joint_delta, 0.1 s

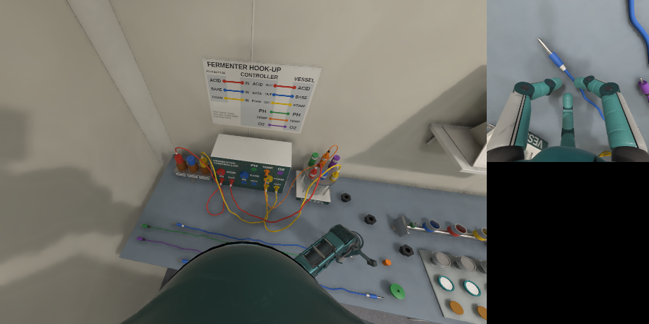R joints 59 11 81 -17 -53 -154, 286 -391 41, 1 -5 -100, -19 98 -5, 24, tips 0 -21 153, 18 10 152, -17 10 152. Torso joints 837. Base. Camera 105 -1 875, 61 -1 -79, -1 -100 0

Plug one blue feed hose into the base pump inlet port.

R499504457483537526501t500500500i500500501m500500501 B500500500
